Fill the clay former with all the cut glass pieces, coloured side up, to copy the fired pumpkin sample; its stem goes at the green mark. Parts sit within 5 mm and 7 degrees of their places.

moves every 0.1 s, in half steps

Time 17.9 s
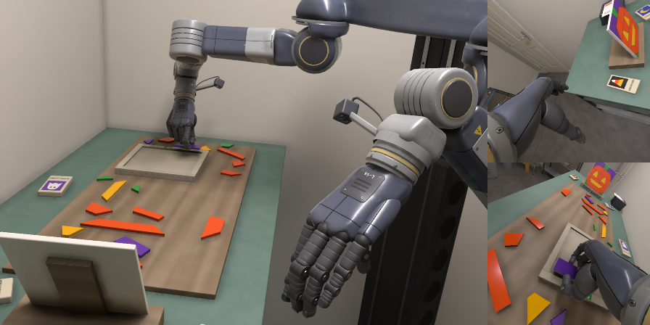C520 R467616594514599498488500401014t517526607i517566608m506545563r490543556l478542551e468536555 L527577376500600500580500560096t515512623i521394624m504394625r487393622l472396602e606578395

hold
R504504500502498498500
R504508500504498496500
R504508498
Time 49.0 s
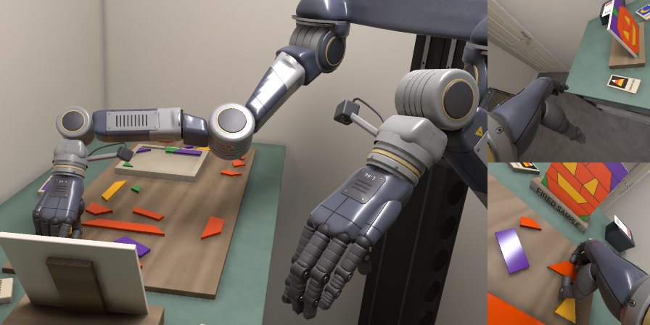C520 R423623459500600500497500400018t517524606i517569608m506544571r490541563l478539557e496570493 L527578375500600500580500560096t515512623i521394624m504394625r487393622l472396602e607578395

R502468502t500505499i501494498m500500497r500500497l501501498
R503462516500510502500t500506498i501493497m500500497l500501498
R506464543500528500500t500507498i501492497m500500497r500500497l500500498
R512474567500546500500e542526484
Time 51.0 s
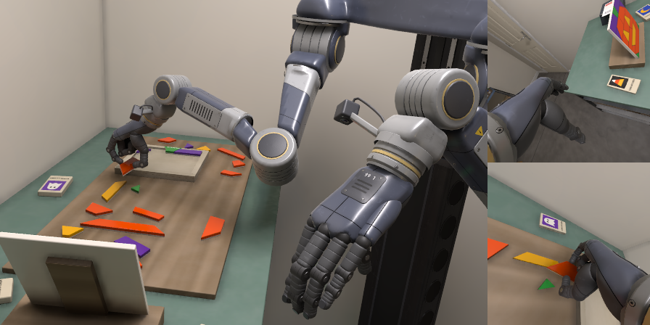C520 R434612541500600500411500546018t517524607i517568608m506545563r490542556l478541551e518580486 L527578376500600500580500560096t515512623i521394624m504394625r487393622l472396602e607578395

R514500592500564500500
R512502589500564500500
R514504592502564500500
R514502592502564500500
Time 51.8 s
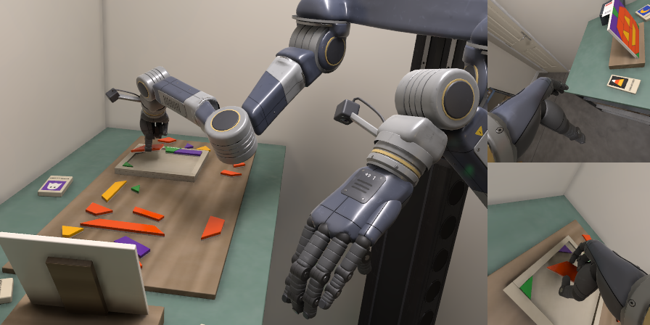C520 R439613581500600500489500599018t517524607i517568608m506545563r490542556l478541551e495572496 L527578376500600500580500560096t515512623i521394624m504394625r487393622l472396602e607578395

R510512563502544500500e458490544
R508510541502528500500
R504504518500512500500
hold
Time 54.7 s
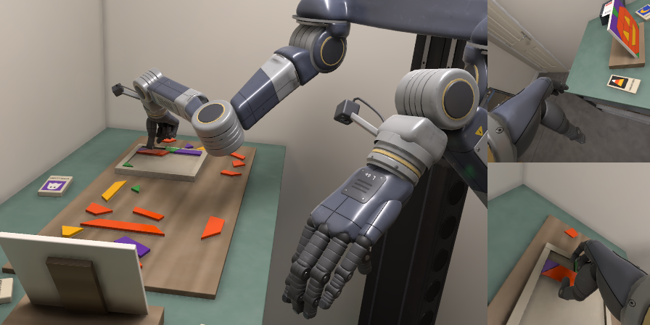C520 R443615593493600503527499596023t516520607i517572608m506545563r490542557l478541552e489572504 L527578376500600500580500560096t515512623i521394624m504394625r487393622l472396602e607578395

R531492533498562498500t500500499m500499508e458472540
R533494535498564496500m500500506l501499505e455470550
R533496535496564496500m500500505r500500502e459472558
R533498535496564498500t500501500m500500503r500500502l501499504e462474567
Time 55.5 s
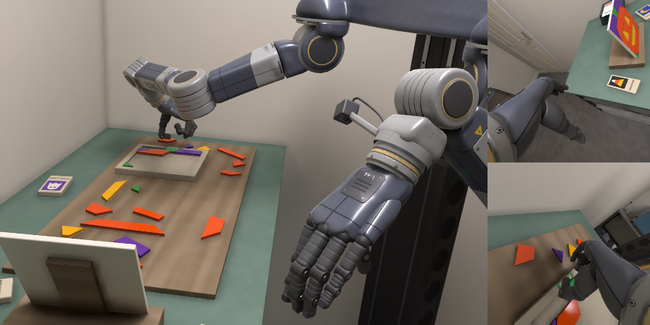C520 R457615608500600503595499531022t516521606i516573608m506543574r490540565l479539559e473560531 L527578376500600500580500560096t515512623i521394624m504394625r487393622l472396602e607578395

R533508533496562502500
R528514527496550502500
R520518520498538500500
R511512511498520500500
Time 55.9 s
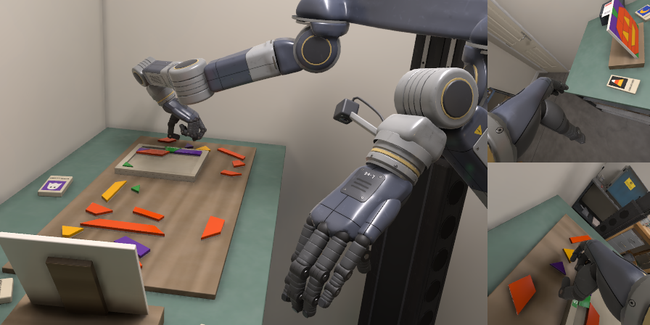C520 R462618614501600500600499492022t516521606i516573608m506543574r490540566l479539560e472557548 L527577376500600500580500560096t515512623i521394624m504394625r487393622l472396602e606578395

R506504503500506502500
hold
R502498498
hold
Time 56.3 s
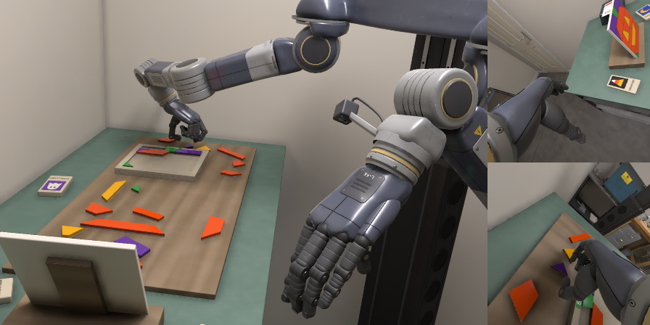C520 R463619614500600500599500490022t516521606i516573608m506543574r490540566l479539560e472557549 L527578376500600500580500560096t515512623i521394624m504394625r487393622l472396602e606578395

hold
hold
R507512507t500501500i500499499
R513522513t501503499i501496498m500500499r500500499l500500499
R513524511t501503500i501496500m500500501r500500501l501500500
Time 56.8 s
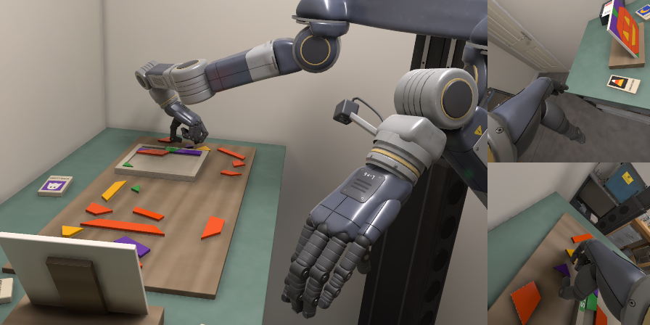C520 R464621616500600500599500490021t517522606i517572607m506543574r490540566l479539560e472559550 L527578376500600500580500560096t515512623i521394624m504394625r487393622l472396602e606578395

R509520507t500501500i500499500m500500501r500500501
R504512502t500503500i500498500m500500499r500500499l500500499
Rt499500500i500499500m500501500r499500500l499500500
Rt500501500i500497500m500500499r500500499l500500499
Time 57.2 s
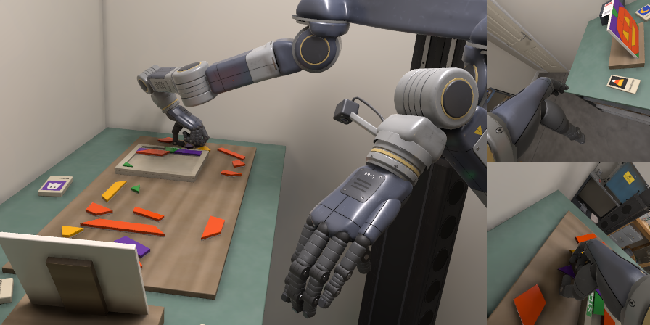C520 R464624616500600500599500490016t517525606i517569607m506544574r490540565l479539559e473560551 L527577376500600500580500560096t515512623i521394624m504394625r487393622l472396602e606578395

Rt501503499i501495499m500500497r500501498l500500498
Rt501503499r500500497l501501497
Rm500500497r500500497
Rt500502500i500498500m500500497r500500497l501501498
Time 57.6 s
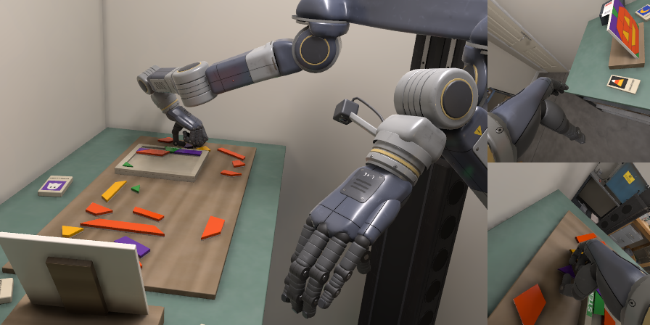C520 R464624616500600500599500490012t517527605i518564606m506544571r490540563l479540556e473560551 L527578376500600500580500560096t515512623i521394624m504394625r487393622l472396602e606578395

Rt500502500i500498500m500500497r500500497l500500498
Rt500501501i500499502m500500504r500500504l500499504
Ri500500501l500499504
Rt500502499i500498499m500500503r500500502l500500502
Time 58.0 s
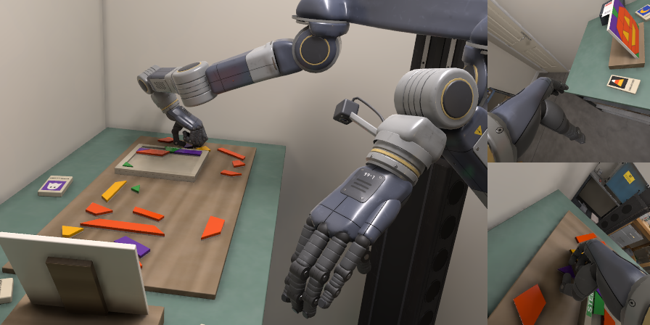C520 R464624616500600500599500490010t517529606i518564608m506543572r490540565l479539558e473560551 L527577376500600500580500560096t515512623i521394624m504394625r487393622l472396602e606578395

Rm500500497r500500497l500500497
R502498500t500504499i500496499m500500497r500500497l501500497
R502494500m500500497r500500497l501500498
R502486500m500500497r500500497l501501498e494488497
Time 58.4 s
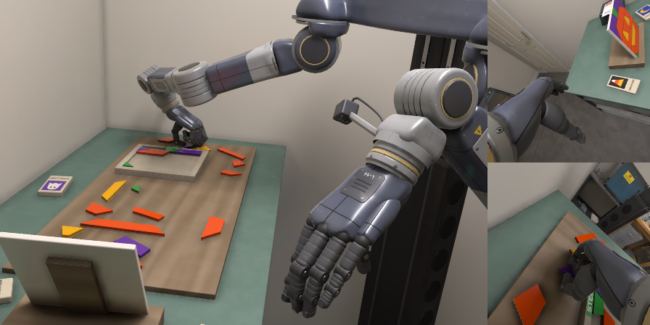C520 R464624616500600500599500490010t517529606i518564608m506543570r490540562l479539556e473560551 L527577376500600500580500560096t515512623i521394624m504394625r487393622l472396602e606578395

R502474500i501496498m500500497l500500498
R502464496500496500500
R508458475500482500500m500500497r500501498l500501498
R513456451498464500500
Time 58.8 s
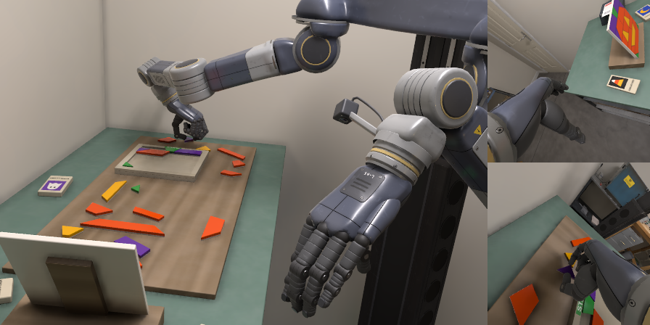C520 R465617614500600500600500496010t517529607i518563607m506543567r490540559l479540554e471558545 L527577376500600500580500560096t515512623i521394624m504394625r487393622l472396602e606578395

R515468429500450500500
R518484417500442500500m500501499r499501499e529532360
R520496415500438500500e547534362
R521506420500438498500e561538377
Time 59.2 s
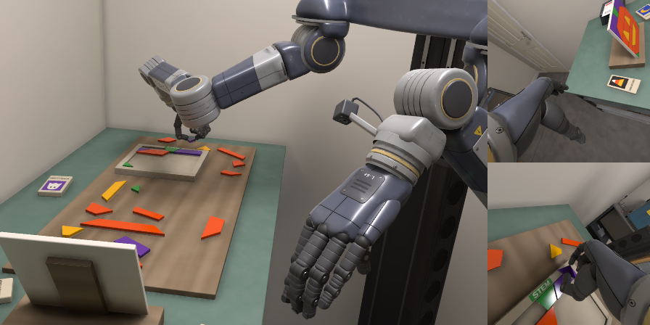C520 R468613597499600500593501537010t517529607i518563607m506544564r490541558l479541553e478564516 L527578375500600500580500560096t515512623i521394624m504394625r487393622l472396602e606578395

R518516435500450498500
R512520453500464500500
R508514477500482500500
R503506494
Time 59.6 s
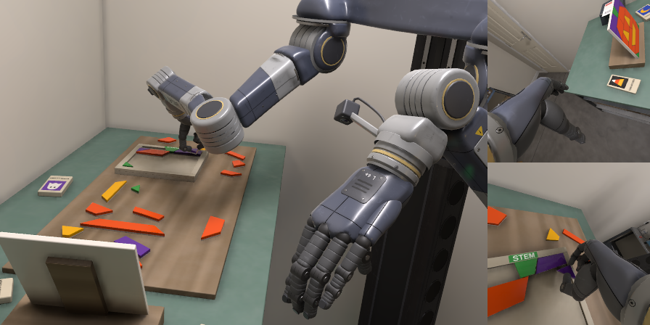C520 R471616587499600500579500562010t517529607i518563607m506544564r490542558l479541553e489571501 L527578376500600500580500560096t515512623i521394624m504394625r487393622l472396602e606578395

R500502500498500498500i500497499r500501500
Rt500502499i500498500m500500501
Rm500500502r500500501l500499501
Ri500498499m500499503r500500502l500499502
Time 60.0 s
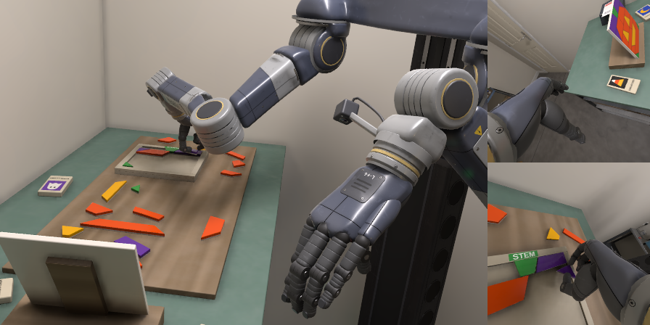C520 R471616587500600500578500562010t517530607i518563608m506544565r490542558l479541553e489571502 L527578376500600500580500560096t515512623i521394624m504394625r487393622l472396602e606578395

hold
hold
R508504505511506507500
R511506507519510514500
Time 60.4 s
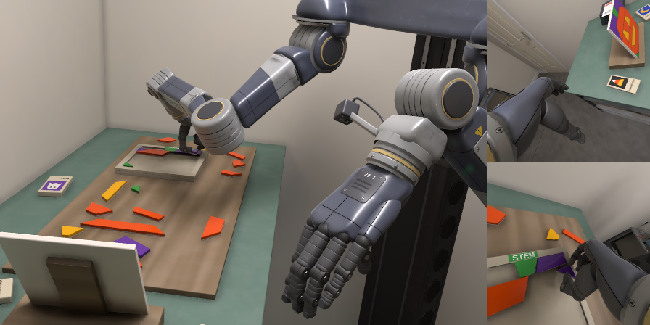C520 R471617587498600503580499560009t517530607i518563608m506544567r490542560l478540554e490572501 L527578376500600500580500560096t515512623i521394624m504394625r487393622l472396602e607578395

R510506505515508511500
R506504501
R502508500502502500500
R502512502
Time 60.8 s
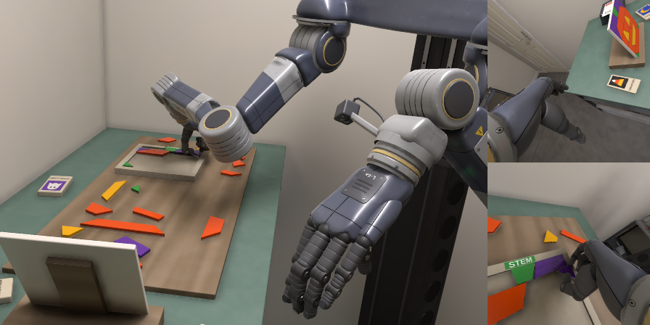C520 R472618587494599510582499557009t517530607i518563608m506544567r490542560l478540554e494574499 L527578376500600500580500560096t515512623i521394624m504394625r487393622l472396602e607578395

R504510504
R504504504
hold
R502498502
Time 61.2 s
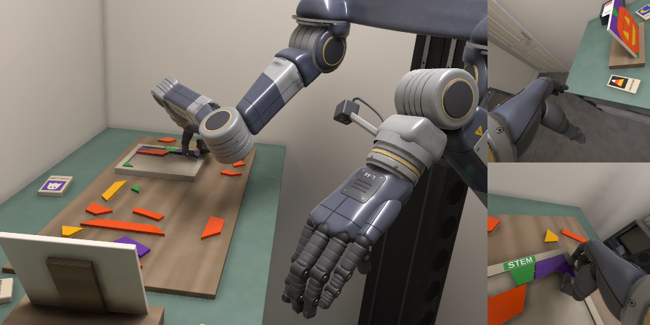C520 R473620588494599510582499557009t517530607i518563608m506544567r490542560l478540554e494575500 L527578376500600500580500560096t515512623i521394624m504394625r487393622l472396602e606578395

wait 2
Rt500501499
R502496500i500499500
R502488500t500499500i500501500
R502480496t500497500i500502500
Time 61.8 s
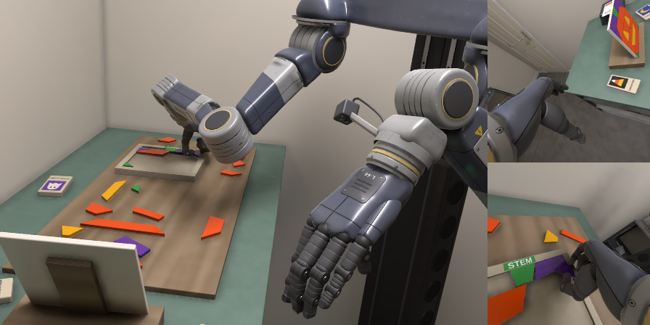C520 R473618588494599510582499557009t517530606i518564608m506544567r490542560l478540554e494575500 L527578376500600500580500560096t515512623i521394624m504394625r487393622l472396602e606578395

R505478472498506500500t500496500i500504500e502482480
R509482441496514498500t499492500i499509500m500500503r500500502l500500502e511478465
R513488419494518497500m500500505e522480456
R515492407494520497500m500500505l500500503e528480454
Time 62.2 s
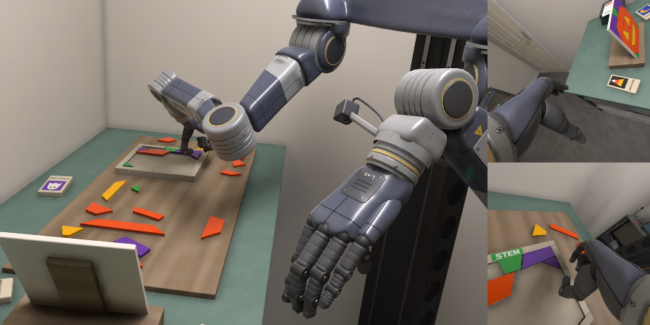C520 R474615577496600508587500550020t517522606i517571608m506543570r490542561l478540556e496571493 L527578376500600500580500560096t515512623i521394624m504394625r487393622l472396602e607578395

R515494403492522497500m500500504r500500502e530478455
R515496401492522497500r500500502e524460452
R515498403492522497500r500500502l501500501e515430445
R515498403492520497500r500500502e513420449
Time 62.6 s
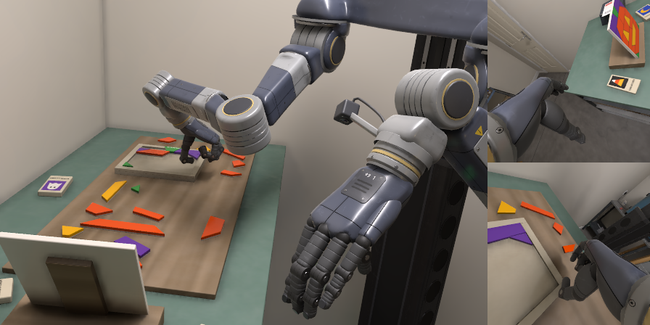C520 R478614555498600504594500535023t516521606i517573608m506543574r490542564l478540558e502561482 L527578376500600500580500560096t515512623i521394624m504394625r487393622l472396602e607578395

R515498401490520497500e516420455
R515500401492522497500r500499501l500499501e521432464
R515502403492522497500r500499501e521430470
R515502405492520497500e522442476
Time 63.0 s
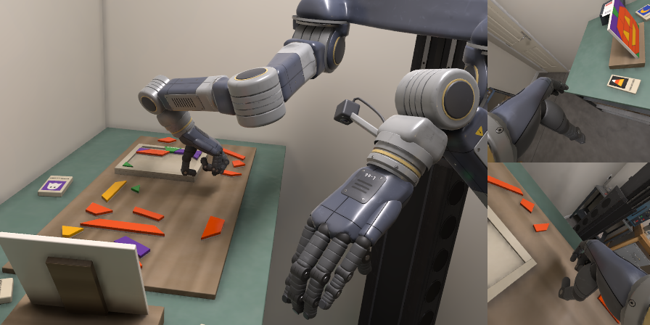C520 R481614532500600499598500520023t516521606i517573608m506543574r490541565l478539559e507545473 L527578375500600500580500560096t515512623i521394624m504394625r487393622l472396602e606578395

R515502405490520499500r500499501e522442480
R515502403490522499500e524444482
R513504403492522499500e528458484
R515506403492520499500e529470487
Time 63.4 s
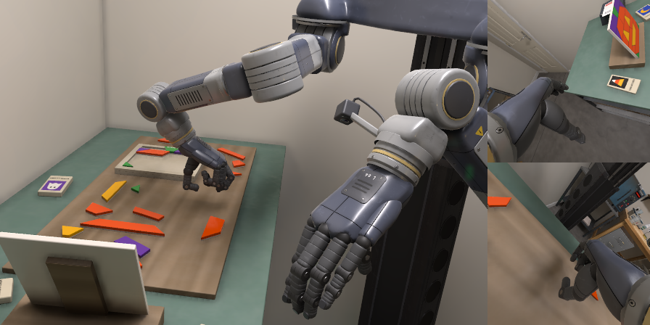C520 R484615511500600493600500504023t516521606i517573608m506543574r490540566l478539559e513534469 L527578375500600500580500560096t515512623i521394624m504394625r487393622l472396602e607578395

R515508405492520501500e531476487
R514510409492520501500e527482490
R513516427492516501500e523490492
R509518449494512501500e510500497
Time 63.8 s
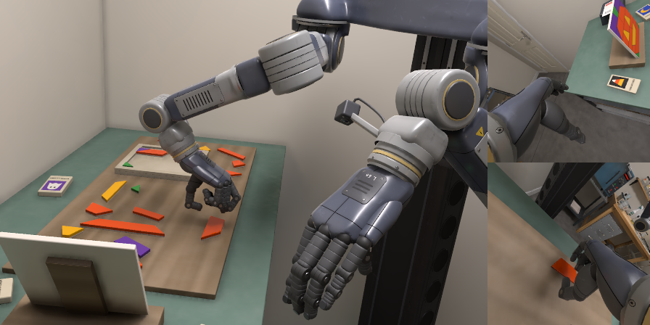C520 R488617491498599488600501490023t516521606i517573608m506543574r490540566l478539559e520530467 L527578375500600500580500560096t515512623i521394624m504394625r487393622l472396602e606578395

R504512474e504500498
R501504494498502500500
hold
hold
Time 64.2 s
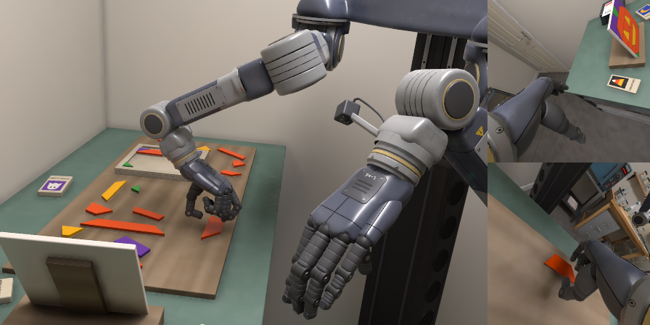C520 R488619487498599487599500487023t516521606i517573608m506543574r490540566l478539559e521530466 L527578375500600500580500560096t515512623i521394624m504394625r487393622l472396602e607577395

hold
R502498502
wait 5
R500500504
hold
R500500504
hold
hold
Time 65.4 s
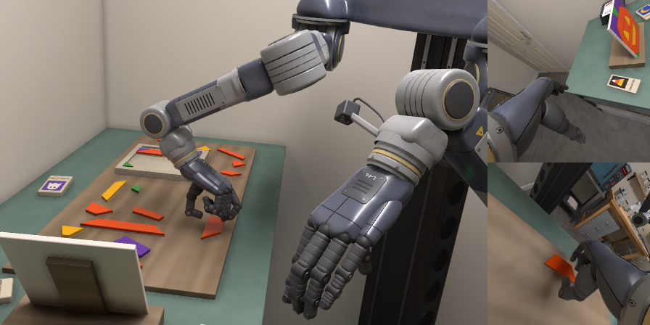C520 R488619487498599487599500487023t516521606i517573608m506543574r490540566l478539559e521530466 L527578375500600500580500560096t515512623i521394624m504394625r487393622l472396602e607577395

R505508511
R510518517498500500500
R511522515
R505520509
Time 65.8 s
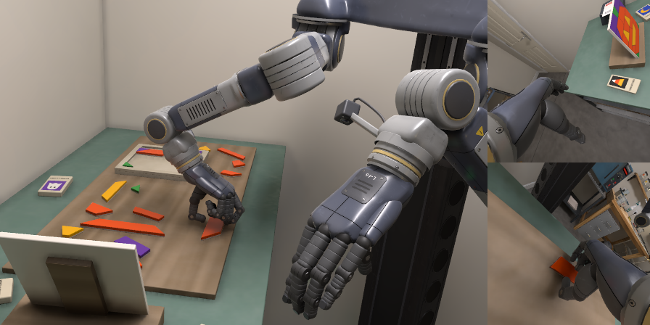C520 R490623489498599486599500487023t516521606i517573608m506543574r490540566l478539559e520533467 L527578375500600500580500560096t515512623i521394624m504394625r487393622l472396602e607577395

R501512506
hold
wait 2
Rt501505500i501495500
hold
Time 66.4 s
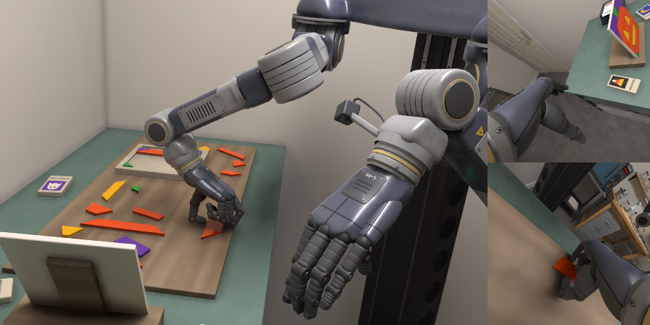C520 R490624490498599486599500487022t516521606i517572608m506543574r490540566l478539559e520534467 L527578375500600500580500560096t515512623i521394624m504394625r487393622l472396602e607577395

Ri501495500
Rt500501500i499501500
Rt500500499i500497499r500500499
Rt500502498i500496498m500500497r500500497l501501498
R502496502t500501499
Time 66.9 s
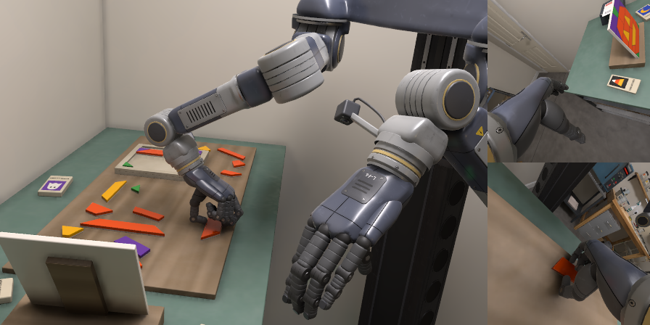C520 R490624490498599486599500487017t517524606i517569607m506543572r490540564l479540558e520534467 L527578375500600500580500560096t515512623i521394624m504394625r487393622l472396602e607577395

R502490502t500504499i501495499m500500497r500500497l501500497
R500480502t500505499m500500497r500500497l500500498
R500470502i501494498m500500497l500500498
R496464518500494500500t500507498i501493498m500500497r500500497l500500498
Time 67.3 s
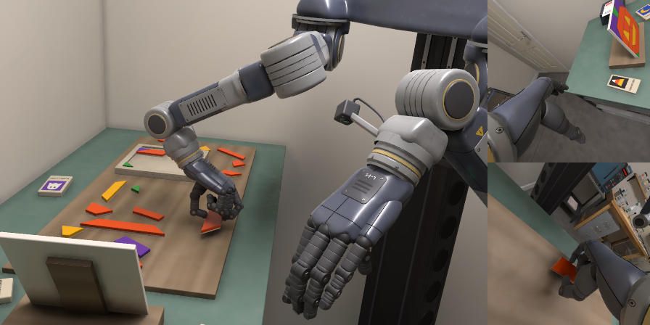C520 R490619490498599486599500488017t517524607i517568608m506543569r490540561l479540555e521531466 L527578375500600500580500560096t515512623i521394624m504394625r487393622l472396602e607577395

R488462547500480500500t500508497i501492497m500500497l500501498e483490507 Le498500498
R477468576500466500500i501491497m500500497r500501497l500501498e469502511 Le498500496
R469478598500456500500e461520514
R466486609500450500500m500501497r500501498l500501498e458526516
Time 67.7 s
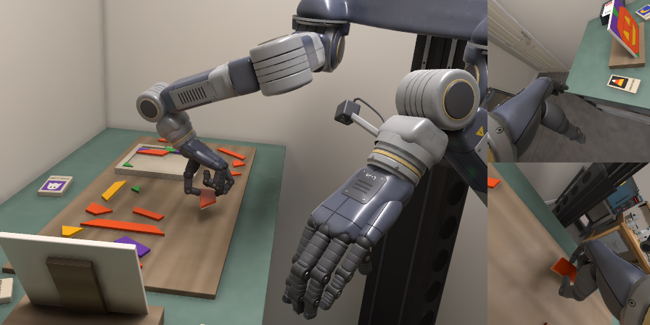C520 R484613507502599486599501515017t517524607i517568608m506543565r490541558l478541553e516532468 L527578375500600500580500560096t515512623i521394624m504394625r487393622l472396602e607578395

R466490611500448498500e458526518
R468492612500448500500r500501498l500501498e460530520
R466496611502448500500e464532521
R466498611502448500500e464530523
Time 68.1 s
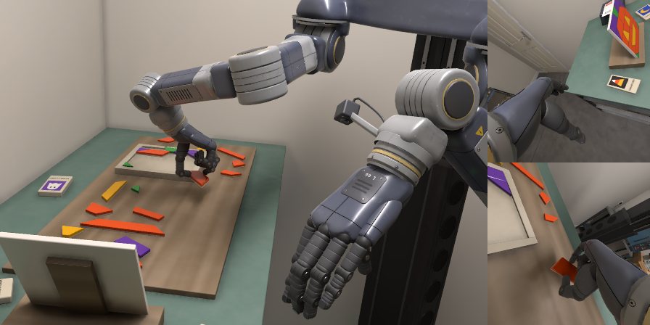C520 R476611531508599488586500552018t517524607i517568608m506544563r490542556l478542551e507538472 L527577375500600500580500560096t515512623i521394624m504394625r487393622l472396602e607578395

R466498611502448500500m500501499r499502499e464526525
R468500612500448502500e466524525
R466502611500448502500e465522527
R466502611502448502500e465524531
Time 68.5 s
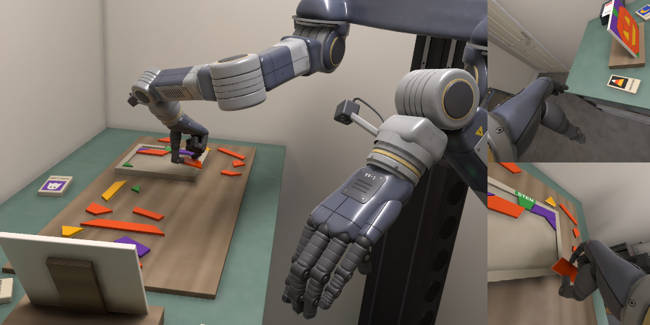C520 R469611555512599491560501580018t517524607i517568608m506545563r490543556l478542551e498542478 L527578376500600500580500560096t515512623i521394624m504394625r487393622l472396602e607578395

R466504611502448502500e463520535
R466506611502448502500e460520541
R466510609502448502500e458514544
R471514598502454502500e460510547
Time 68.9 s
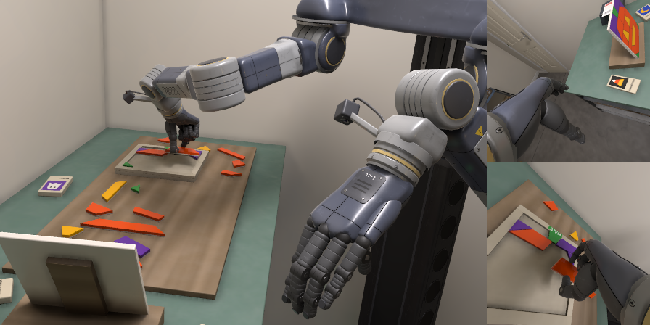C520 R461613578514599496525500597018t517524607i517568608m506545563r490543556l478542551e489546487 L527578376500600500580500560096t515512623i521394624m504394625r487393622l472396602e607578395

R477518576502464502500e468508539
R486514547502478502500
R494506520502490502500
R500502504
